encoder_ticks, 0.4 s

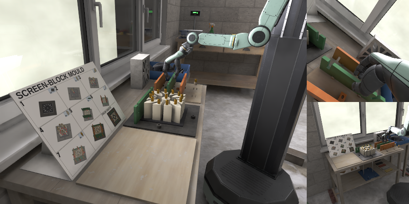R joints 68 7 83 10 -57 -18, 322 -480 104, -2 4 -100, 59 -80 -4, 21, tips 19 36 149, 30 77 150, 8 76 150, -14 48 80. Torso joints 817. Base. Camera 1216 416 466, -59 -71 -40, -77 63 2
2825,2133,2993,2162,1396,1846,21,19,36,149,30,77,150,8,76,150,-14,48,80,817,0,0,2048

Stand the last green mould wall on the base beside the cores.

2825,2133,2976,2164,1414,1843,7,19,44,149,30,70,150,8,67,150,-14,48,80,817,0,0,2048
